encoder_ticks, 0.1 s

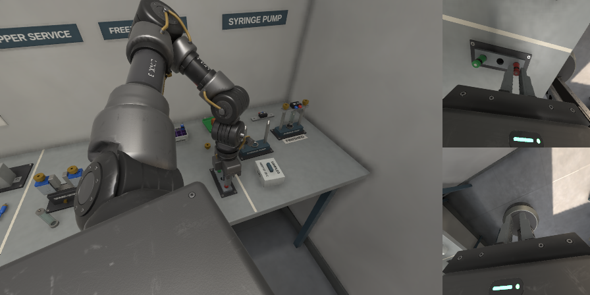R joints 128 33 -119 114 -71 25 9, 484 -247 232, 0 0 -100, -36 -93 0, 16. L joints -46 118 15 134 -52 -7 136, 327 440 52, 0 0 -100, -17 -99 0, 13. Torso joints 691. Base. Head 60 42. Camera 92 72 593, 37 64 -67, 87 -50 0
3499,2418,691,3341,1245,2336,2148,16,1526,3388,2223,3570,1452,1963,3600,13,691,0,0,2048,2730,2527

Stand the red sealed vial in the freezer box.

3499,2418,691,3342,1245,2336,2148,16,1537,3388,2221,3574,1447,1969,3602,10,691,0,0,2048,2729,2526
